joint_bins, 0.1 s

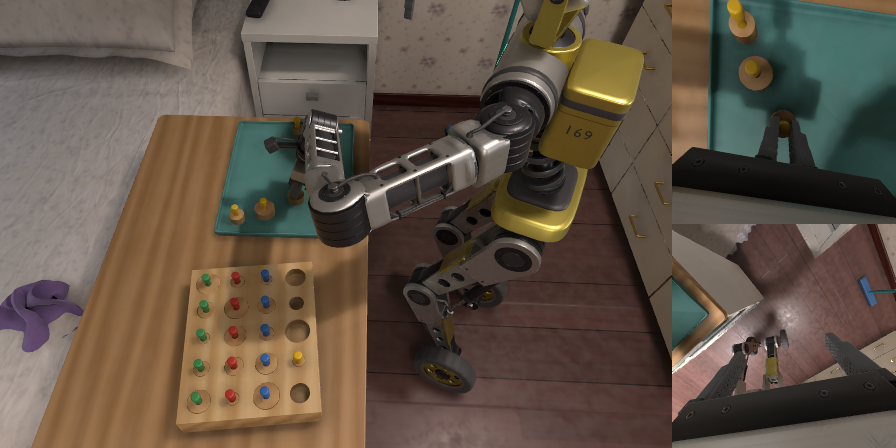R joints -26 132 31 115 124 -74 40, 379 -270 250, 0 0 -100, 0 -100 0, 110. L joints 83 58 -102 115 -120 71 -99, 445 254 46, 30 9 -95, 29 -96 0, 14. Torso joints 415. Base. Camera 13 878 923, 28 -53 -80, -89 -46 -1

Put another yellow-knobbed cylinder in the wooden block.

128 128 128 128 128 128 128 255 134 131 132 132 135 134 125 1 128 128 128 128
